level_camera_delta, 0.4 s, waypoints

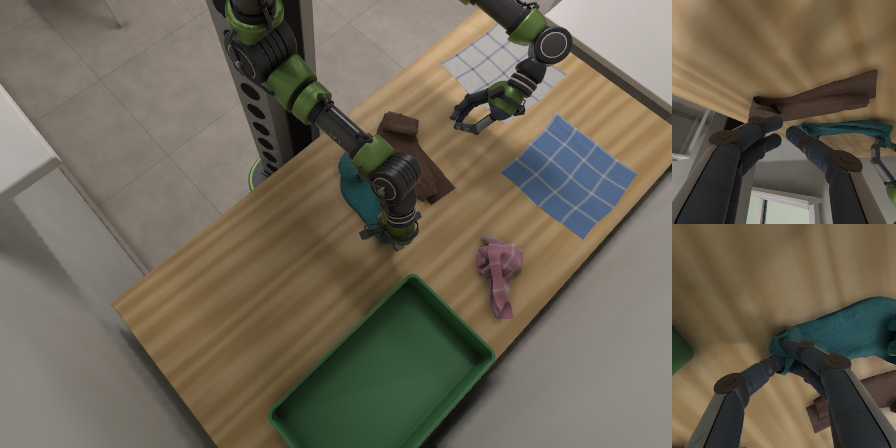R 128 914 297, -6 99 14, -39 -15 91, 0, tips 0 -3 145, 12 5 147, -12 9 146. L 307 858 568, -64 77 2, -3 -1 -100, 3, tips 0 11 146, 12 -10 147, -12 -9 147. Base. Camera 1750, 1 94 33, 100 -1 0

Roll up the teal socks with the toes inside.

R501532493497499499500t500523486i500478488m500483492 L500500500500500500499t500500500i500500500m500500500 B500500500
